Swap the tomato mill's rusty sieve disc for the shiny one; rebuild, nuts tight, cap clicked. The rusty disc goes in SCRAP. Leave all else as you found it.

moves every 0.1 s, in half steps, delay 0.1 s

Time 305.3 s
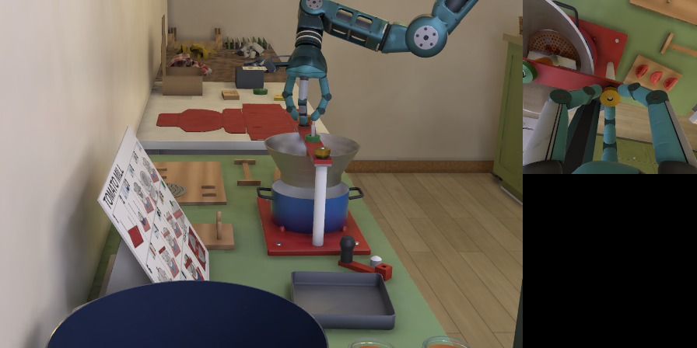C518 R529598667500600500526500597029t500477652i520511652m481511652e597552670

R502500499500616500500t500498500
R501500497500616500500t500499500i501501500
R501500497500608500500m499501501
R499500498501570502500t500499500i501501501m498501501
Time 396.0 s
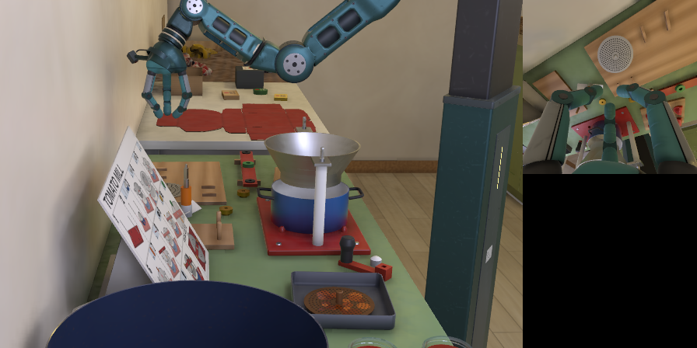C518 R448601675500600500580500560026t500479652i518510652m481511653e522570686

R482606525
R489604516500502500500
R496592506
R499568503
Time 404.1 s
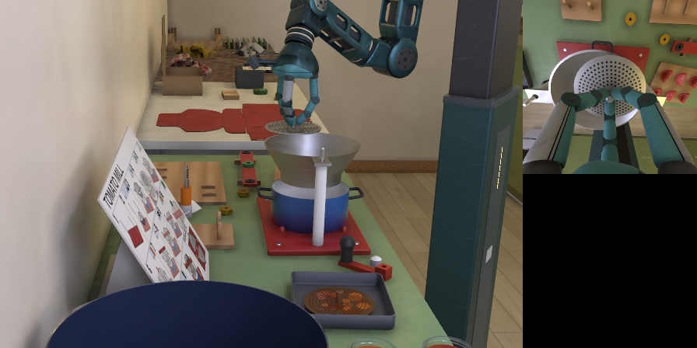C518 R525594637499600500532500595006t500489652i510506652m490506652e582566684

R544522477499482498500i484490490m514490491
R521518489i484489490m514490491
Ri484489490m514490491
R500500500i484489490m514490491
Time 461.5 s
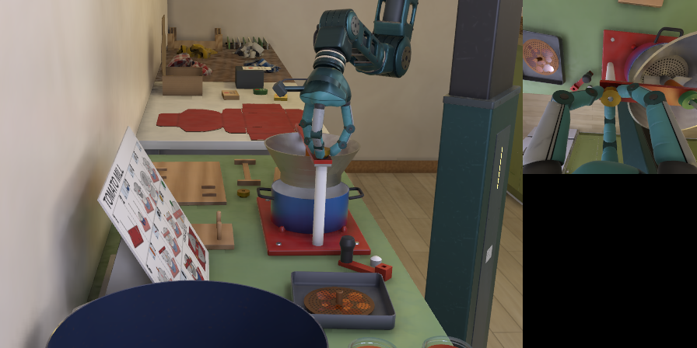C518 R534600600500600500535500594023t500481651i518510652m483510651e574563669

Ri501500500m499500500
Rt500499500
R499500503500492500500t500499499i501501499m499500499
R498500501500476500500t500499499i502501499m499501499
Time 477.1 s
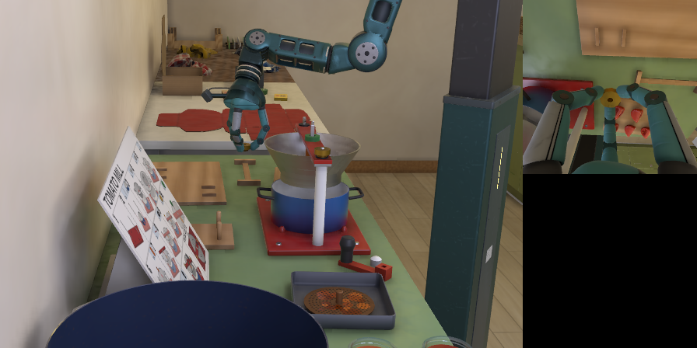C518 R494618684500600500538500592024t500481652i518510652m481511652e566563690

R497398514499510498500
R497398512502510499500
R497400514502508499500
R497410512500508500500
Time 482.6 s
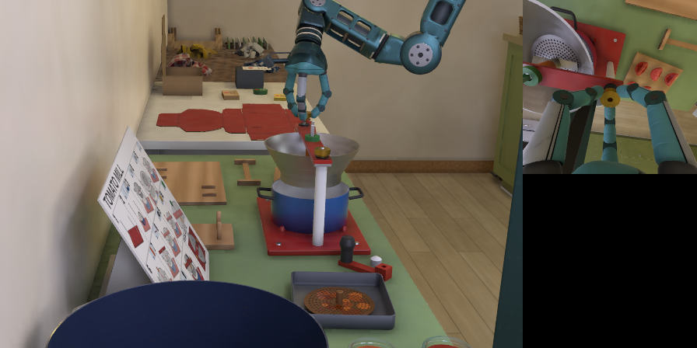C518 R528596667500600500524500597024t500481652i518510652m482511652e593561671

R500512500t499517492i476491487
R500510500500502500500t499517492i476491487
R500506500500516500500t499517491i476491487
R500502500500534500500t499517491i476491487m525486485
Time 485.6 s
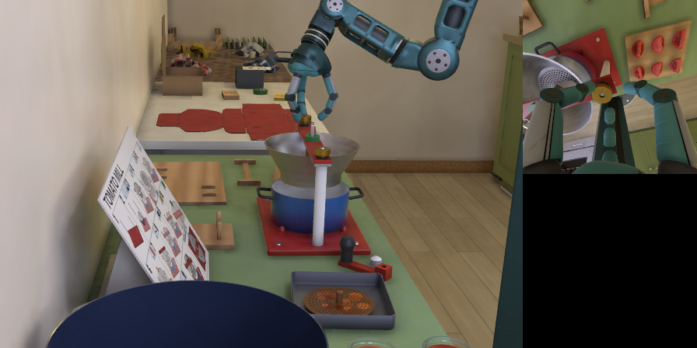C518 R530597671500600500571500571049t500465653i528516652m472516652e603564669

R508502538t500504499
R521502533t500506499
R534502523t500507498
R544500505t500508498
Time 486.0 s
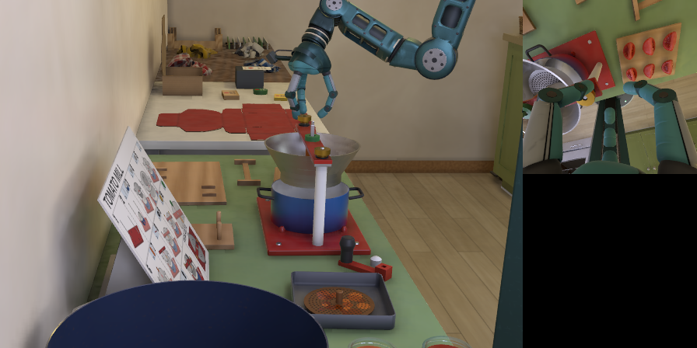C518 R532598677500600500571500571050t500464653i528516652m472516652e603563670

R545500489
R536500472
R519500463t500499500
R499502463t500497501
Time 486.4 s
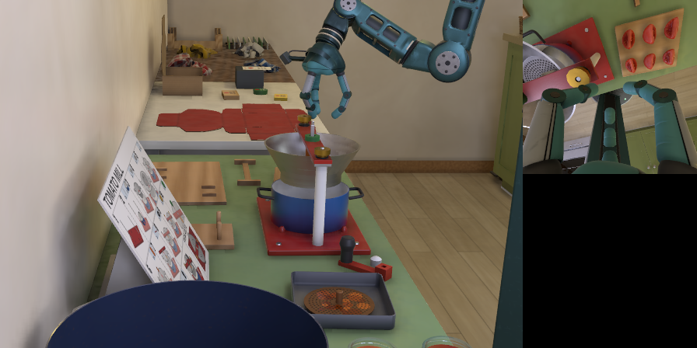C518 R539597675500600500571500571045t500471651i528516652m472516652e609565669

R486502467
R474500476t500496501
R465500485t500493502
R460500498t500492502
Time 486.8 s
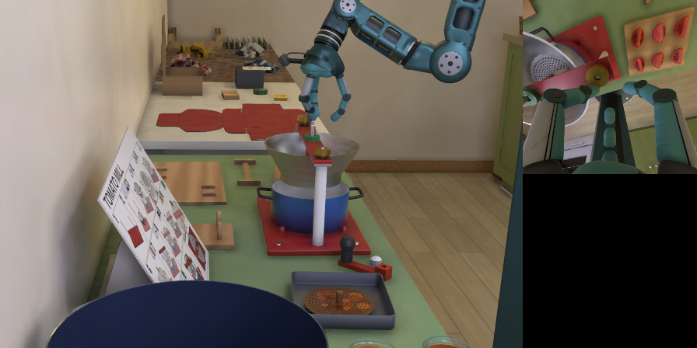C518 R537598669501600500570500571044t500473651i528516652m472516652e609565667

R460500513t500492502
R468500527t500496501
R478500535
R494500537t500502500
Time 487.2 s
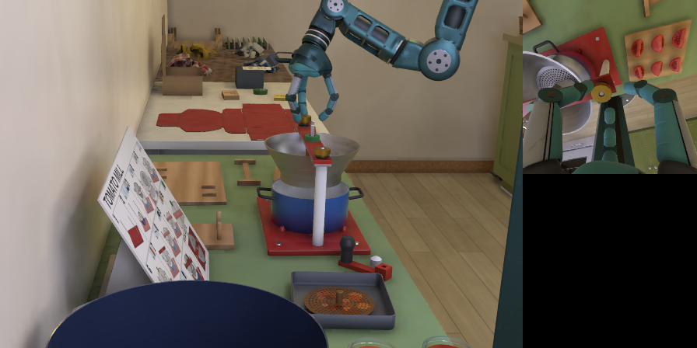C518 R530598671500600500571500571051t500463653i528516652m472516652e603564669

R510500533
R522500525t500504499
R532500519t500506499
R539502505t500508498
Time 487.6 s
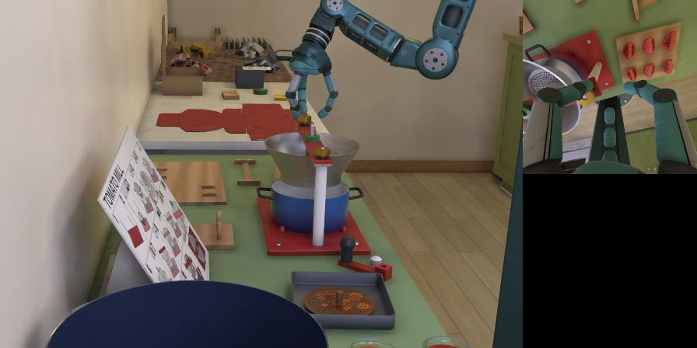C518 R532598678499600500571500570051t500463654i528516652m472516652e604564670

R545500489
R543500468t500506499
R527498458
R503500457
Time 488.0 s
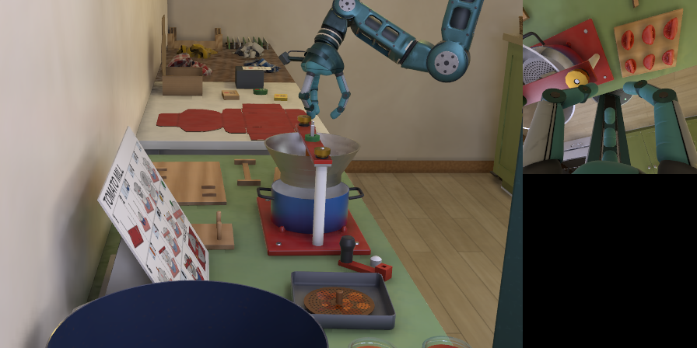C518 R539598675500600500571500570046t500471652i528516652m472516652e609565669

R487502464t500498500
R473502477t500497500
R467502488t500495501
R464500502t500494501
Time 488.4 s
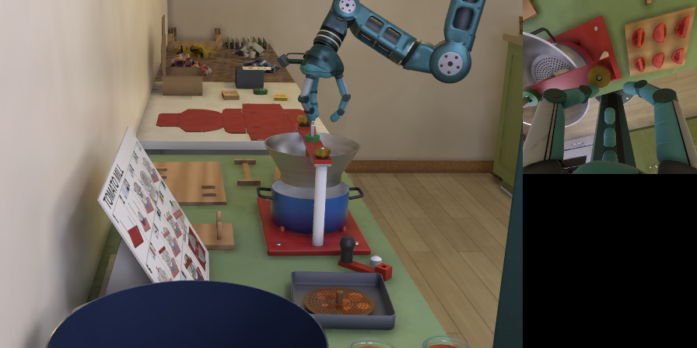C518 R537598668501600500571500571045t500472651i528516652m472516652e609565667

R462500514t500495501
R468500527
R477500534t500501500
R493500540
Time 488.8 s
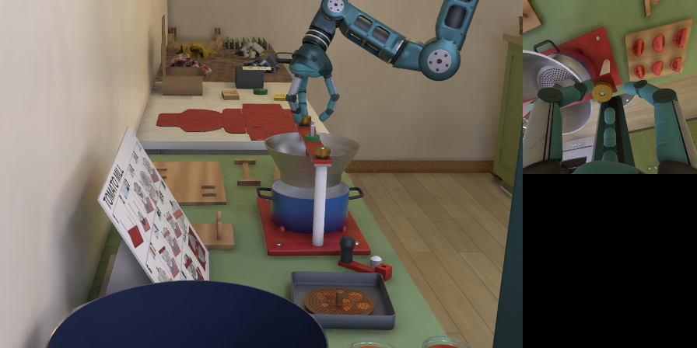C518 R530598671500600500570500571051t500464653i528516652m472516652e603564669

R509500535t500503500
R523500529t500505499
R534500518t500505499
R541500504t500507499
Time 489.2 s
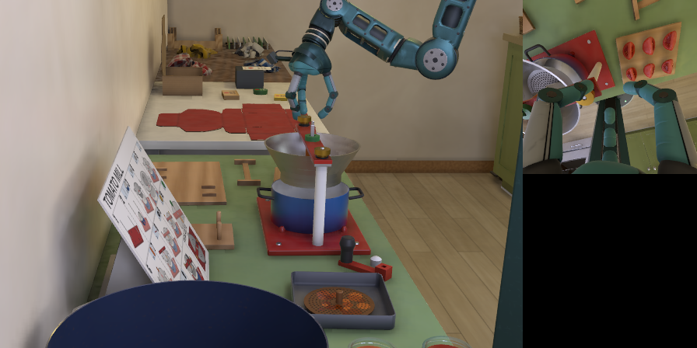C518 R532598678500600500571500570051t500463653i528516652m472516652e603564670

R543500488t500507499
R541500469t500505499
R526500460
R506500458t500498500
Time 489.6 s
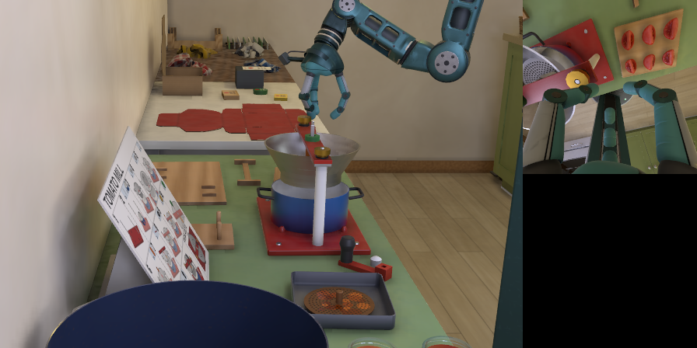C518 R539598675500600500571500570045t500472652i528516652m472516652e609565669

R487502464t500497500
R473502477t500497500
R467500488t500497501
R463500501t500495501
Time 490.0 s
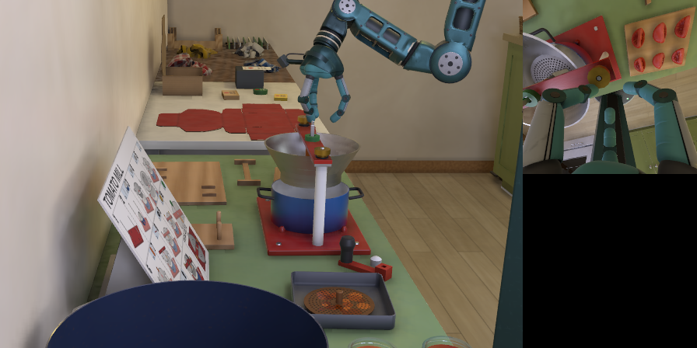C518 R537598668501600500571500571045t500471651i528516652m472516652e609565667

R464498511t500495501
R474500516t500498501
hold
Rt500502500
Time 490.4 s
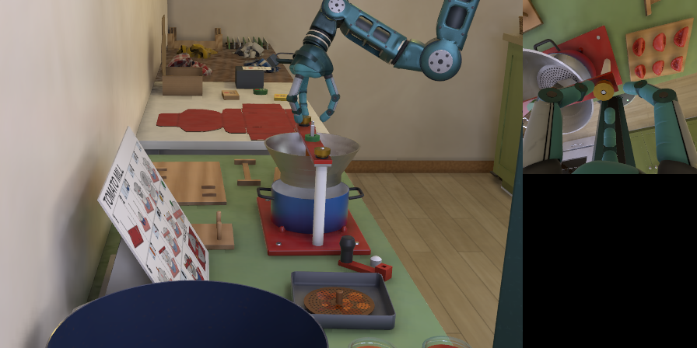C518 R531598669500600500571500571050t500464653i528516652m472516652e604564668

Rt500503499
Rt500504499
R502500499t500505499
R499500507t500506499
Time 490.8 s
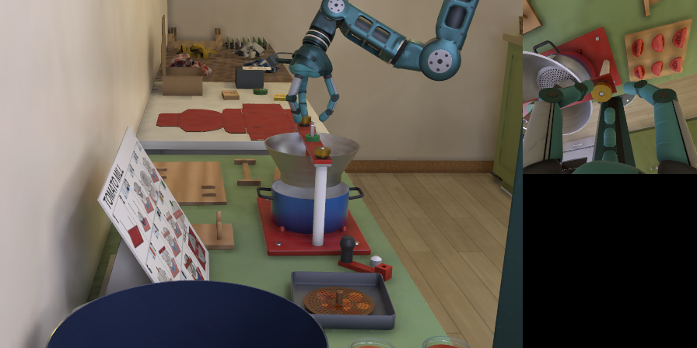C518 R531598670500600500571500571050t500464653i528516652m472516652e604564668

R493500518
R494500531t500506498
R502500536t500507498
R515500535
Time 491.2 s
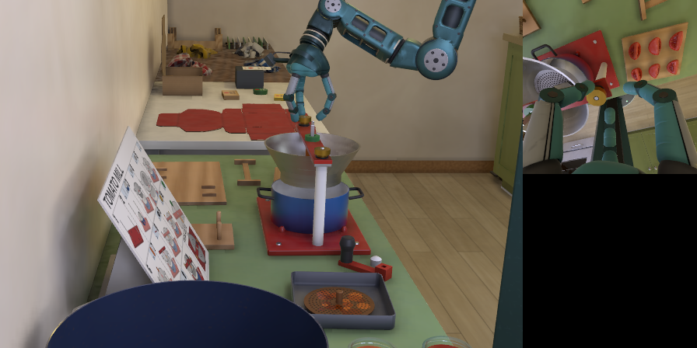C518 R530598673500600500571500571050t500464653i528516652m472516652e602563669

R529500527t500508498
R540500513
R545500498
R540500481
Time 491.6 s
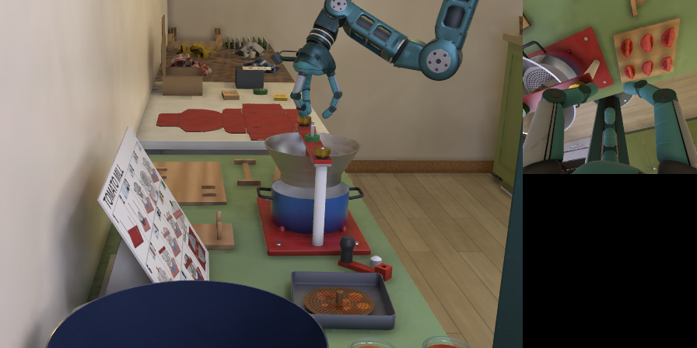C518 R535598678500600500571500570045t500472651i528516652m472516652e605564670

R524500470t500498500
R508500464t500496501
R494502466t500496501
R481502471t500495501
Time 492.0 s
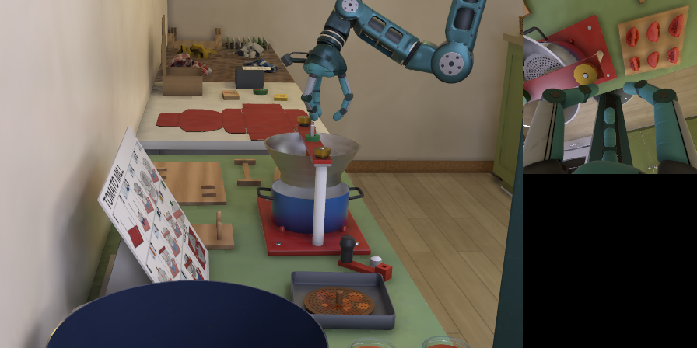C518 R540598672500600500571500571045t500472651i528516652m472516652e610565668

R469500479t500494502
R461500491t500492502
R459500505t500492502
R461500521
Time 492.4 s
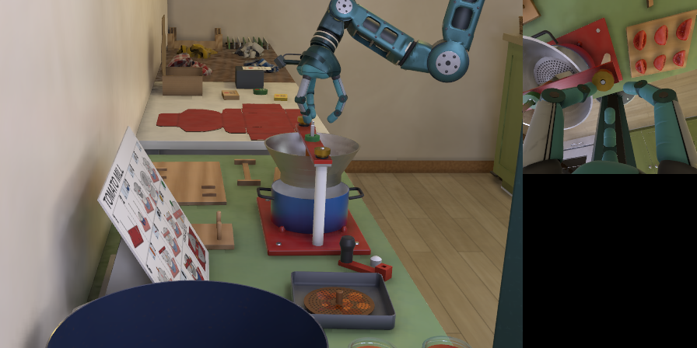C518 R535598668500600500570500571048t500467652i528516652m472516652e607565667

R472500532
R489500535
R502498536t500502500
R517500530t500504500
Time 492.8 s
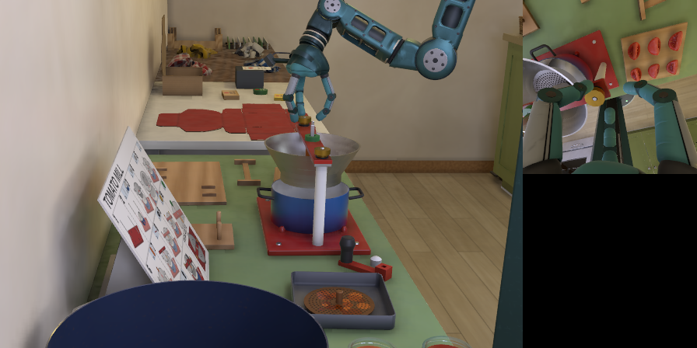C518 R530598674500600500571500571051t500463653i528516652m472516652e602563669

R527500523t500505499
R536502513t500507499
R542502497t500508498
R545502478t500508498
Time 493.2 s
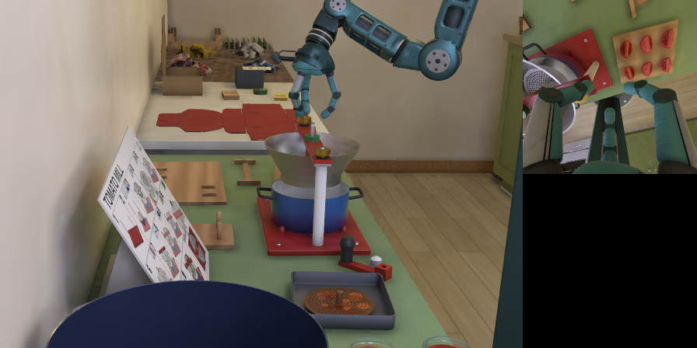C518 R534598679499600501572500570050t500465653i528516652m472516652e605564670

R538500462
R516500456t500501500
R494500461t500498501
R478502470t500497501
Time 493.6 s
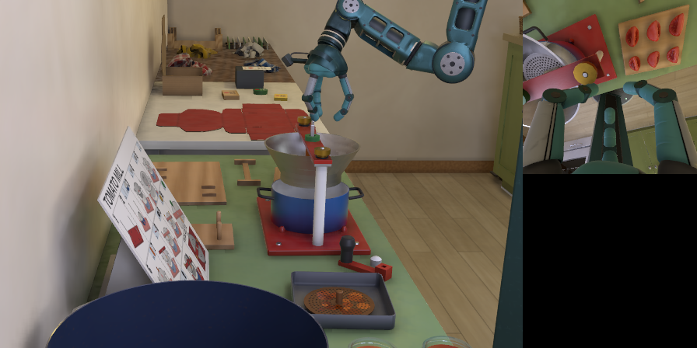C518 R540598672500600500571500570045t500471652i528516652m472516652e611565668

R469500483
R465500495t500495501
R462500508t500494501
R464500513
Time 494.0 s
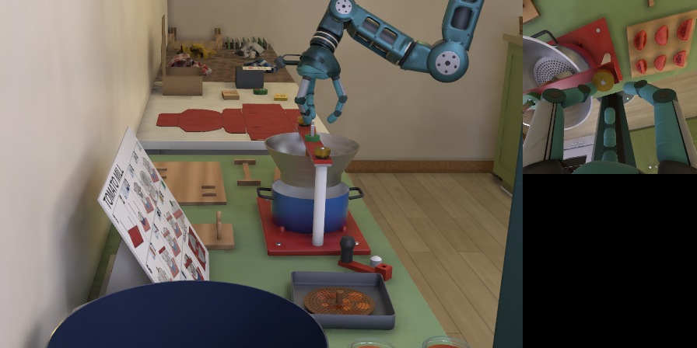C518 R535598668501600500570500571048t500468652i528516652m472516652e607565667

hold
R493500509
Rt500502500
hold
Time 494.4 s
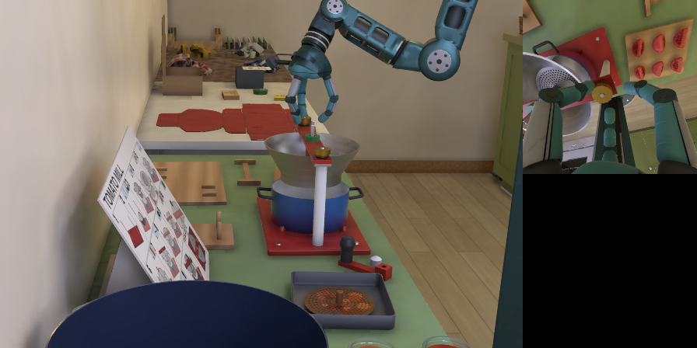C518 R531599670500600500571500571050t500465653i528516652m472516652e604564668

Rt500503499
R501500502t500504499
R495500513t500505499
R491500525t500505499
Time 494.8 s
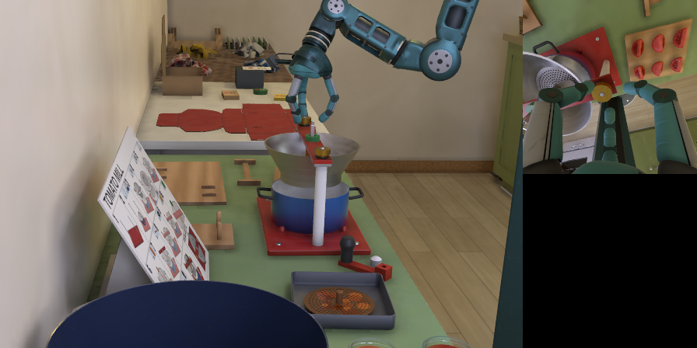C518 R531599670500600500571500571050t500464653i528516652m472516652e604564668

R497500534t500506499
R509500535t500507498
R522500532t500508498
R535500522t500508498
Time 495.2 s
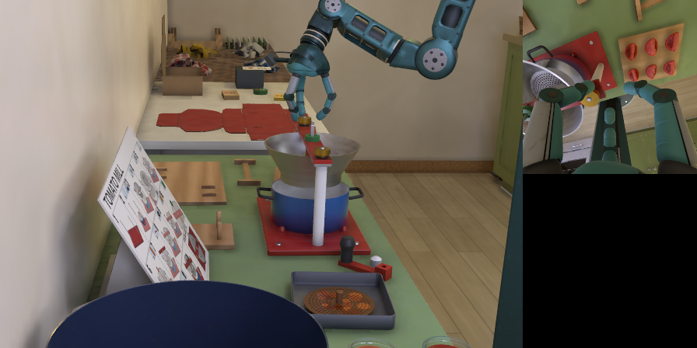C518 R530598676500600500571500570050t500465653i528516652m472516652e602563670

R542500506
R541500489t500504499
R532500473t500499500
R518502466t500496501
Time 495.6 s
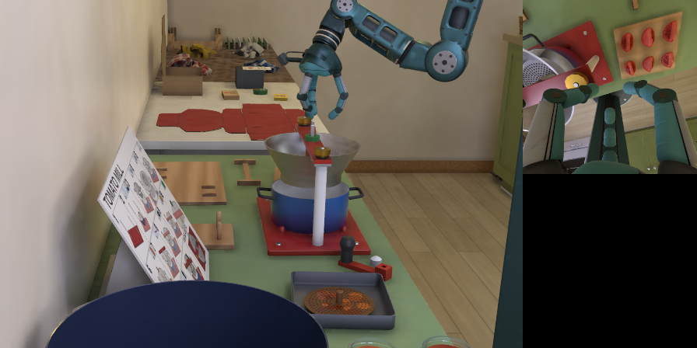C518 R538598677500600500571500570045t500472651i528516652m472516652e608565669

R500502465
R488500466t500496501
R474500474
R466500482t500493502
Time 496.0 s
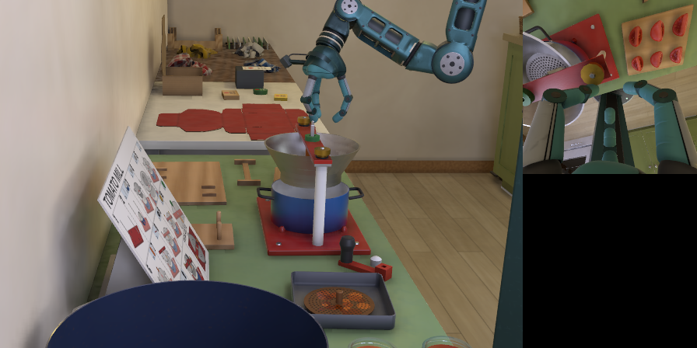C518 R539599670500600500571500571045t500472651i528516652m472516652e611565667

R472500481
R479500483t500493502
R472504495
R462506508498494501500t500501500
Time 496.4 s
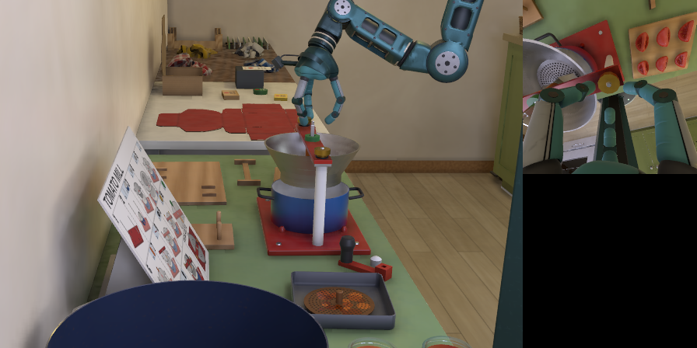C518 R534599666500600500571500571049t500465653i528516652m472516652e607565667

R469504509500464500500
R486502504500432500500t500503499
R497500499501414502500
R500500500498416501500
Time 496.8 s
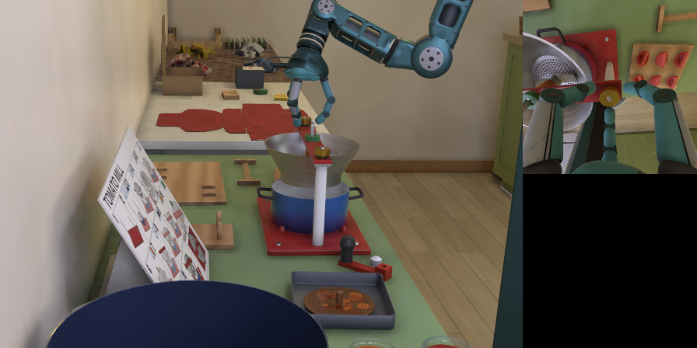C518 R529600667500600500545500589048t500467653i528516652m472516652e599563669

R500498500498446501500
hold
hold
hold
